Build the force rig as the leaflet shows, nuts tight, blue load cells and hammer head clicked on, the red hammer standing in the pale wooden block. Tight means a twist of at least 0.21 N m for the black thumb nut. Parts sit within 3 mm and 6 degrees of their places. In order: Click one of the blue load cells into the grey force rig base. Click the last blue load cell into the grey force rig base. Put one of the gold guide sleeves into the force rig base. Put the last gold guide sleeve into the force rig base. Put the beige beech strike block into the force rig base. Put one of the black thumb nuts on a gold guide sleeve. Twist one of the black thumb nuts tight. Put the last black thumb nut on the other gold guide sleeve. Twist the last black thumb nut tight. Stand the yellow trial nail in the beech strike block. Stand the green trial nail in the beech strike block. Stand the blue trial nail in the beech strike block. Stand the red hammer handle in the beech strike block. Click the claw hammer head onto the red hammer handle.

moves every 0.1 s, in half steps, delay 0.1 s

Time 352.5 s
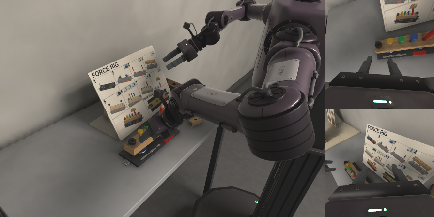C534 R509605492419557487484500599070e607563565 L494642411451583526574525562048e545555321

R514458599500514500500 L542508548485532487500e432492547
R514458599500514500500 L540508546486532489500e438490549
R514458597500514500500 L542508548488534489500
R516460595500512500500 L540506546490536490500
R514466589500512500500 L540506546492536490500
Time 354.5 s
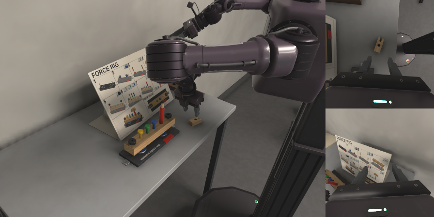C534 R514594533418557503504500600070e639553565 L541650467526592529575499434048e506556378

L551526558510532490500
L534544538508520494500e505530558
L515554515504510498500
L504536502
L502514496
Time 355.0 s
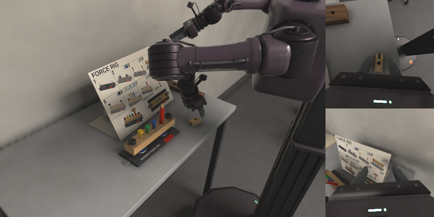C534 R514594533418557503504500600070e639553565 L550661478538589527560499420048e507563394

L500502496
hold
hold
hold
hold
R500498494 L500500496
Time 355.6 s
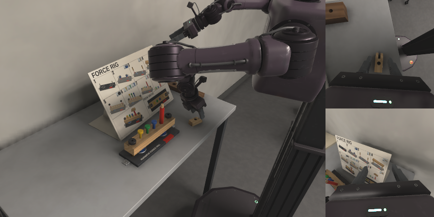C534 R514594533418557503504500600070e639553565 L549662478537589528560500420048e507564394

R500498492
R500498494 L500500496
hold
hold
L500518498
L498536498
